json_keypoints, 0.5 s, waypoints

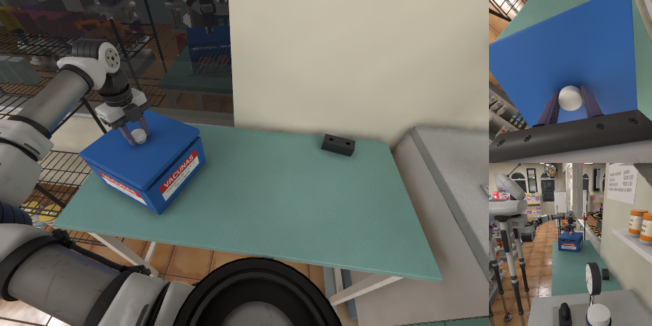R 657 376 176, 1 -1 -100, 90 -44 1, 39. Base. Head 8 50. Camera 246 11 600, 64 9 -77, 14 -99 0
{"arm": {"points": [656.3, 376.7, 296.2, 630.5, 388.7, 176.0, 683.4, 363.0, 176.4]}, "base": [0.0, 0.0, 0.000], "head": [0.138, 0.874]}

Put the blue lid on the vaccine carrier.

{"arm": {"points": [656.4, 376.8, 283.5, 636.9, 385.7, 163.3, 677.2, 366.2, 163.6]}, "base": [0.1, 0.1, 0.000]}
